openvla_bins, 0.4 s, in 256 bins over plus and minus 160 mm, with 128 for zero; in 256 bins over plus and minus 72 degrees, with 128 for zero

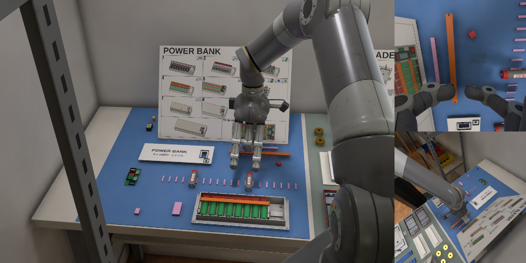R 159 38 1346, 4 83 56, -23 55 -80, 13, tips 0 -20 158, 30 119 162, 0 17 160, -30 125 157. Base. Camera 860, -5 -82 -57

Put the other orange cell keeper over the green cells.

130 125 136 128 122 123 22 128 128 128 128 129 127 128 128 128 128 128 128 128 128 128
